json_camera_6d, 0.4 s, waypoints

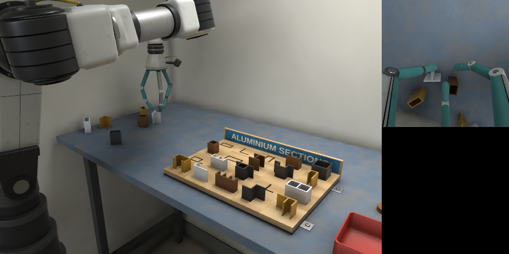R -124 -76 1179, 1 94 34, -68 26 -69, 38, tips 0 -25 199, 22 13 199, -21 13 199. Base. Camera 1217, -2 -94 -35
{"arm": {"position": [-0.124, -0.076, 1.179], "rotation": [0.735, 0.221, -0.642, -0.678, 0.257, -0.689], "gripper": 0.038, "thumb": [0.000, -0.025, 0.199], "index": [0.022, 0.013, 0.199], "middle": [-0.021, 0.013, 0.199]}, "base": [0.000, 0.000, 0.000]}

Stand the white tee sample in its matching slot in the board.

{"arm": {"position": [-0.148, -0.089, 1.215], "rotation": [0.734, 0.227, -0.640, -0.679, 0.266, -0.685], "gripper": 0.038, "thumb": [0.000, -0.025, 0.199], "index": [0.022, 0.013, 0.199], "middle": [-0.021, 0.013, 0.199]}, "base": [0.000, 0.000, 0.000]}
